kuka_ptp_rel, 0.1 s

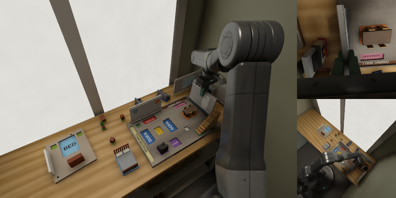R joints 34 46 70 0 64 149, 506 -377 131, 0 0 -100, 5 100 0, 8. Torso joints 445. Base. Camera 123 221 731, 60 -38 -70, -55 -84 -2

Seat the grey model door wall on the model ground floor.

PTP_REL {A1 0.04, A2 0.09, A3 -0.06, A4 0.03, A5 0.01, A6 0.04}
GRIP(0.0)
